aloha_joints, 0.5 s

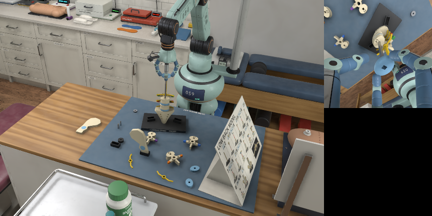R joints 7 18 85 -1 77 156, 491 -62 329, -6 -2 -100, -95 -30 6, 44, tips 0 -26 145, 29 14 146, -29 13 146. Torso joints 321. Base. Camera 1755 341 1054, -78 -26 -57, -33 94 3
[0.114, 0.307, 1.487, -0.021, 1.336, 2.726, 0.31, 0.000, -0.026, 0.145, 0.029, 0.014, 0.146, -0.029, 0.013, 0.146, 0.321, 0.000, 0.000, 0.000]

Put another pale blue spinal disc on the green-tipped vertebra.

[0.110, 0.332, 1.539, -0.026, 1.266, 2.732, 0.21, 0.000, -0.027, 0.145, 0.023, 0.014, 0.145, -0.023, 0.013, 0.145, 0.321, 0.000, 0.000, 0.000]
